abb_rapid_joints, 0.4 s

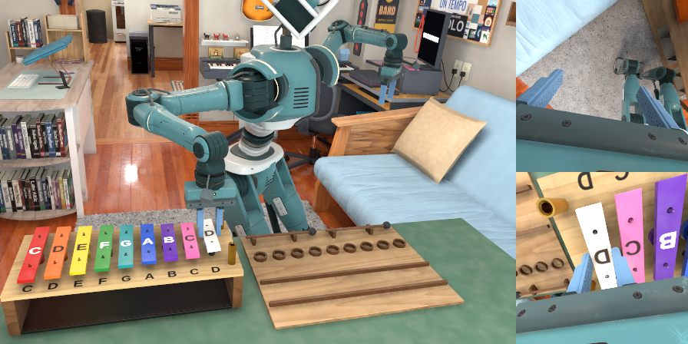R joints 97 127 -99 112 -95 88 -150, 167 -586 147, 1 -1 -100, -71 -71 0, 29. L joints 29 112 -15 128 115 -90 29, 283 387 294, 0 0 -100, 0 -100 0, 110. Torso joints 392. Base. Camera 691 -1311 704, -44 80 -41, 86 51 6
T_ROB_R: MoveAbsJ [97.1,127.1,-98.7,111.8,-95.3,88.3,-149.9], vmax, fine, tool0;
T_ROB_R: g_MoveTo 29.3;
T_ROB_L: MoveAbsJ [29.3,112.1,-15.5,128.0,114.6,-89.9,29.4], vmax, fine, tool0;
T_ROB_L: g_MoveTo 110.0;
Set_torso [391.9];
Set_base [0.0,0.0,0.0];

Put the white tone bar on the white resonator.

T_ROB_R: MoveAbsJ [96.9,126.9,-100.6,111.4,-95.8,86.2,-150.0], vmax, fine, tool0;
T_ROB_R: g_MoveTo 21.2;
T_ROB_L: MoveAbsJ [29.1,112.1,-15.2,128.0,114.6,-90.0,29.5], vmax, fine, tool0;
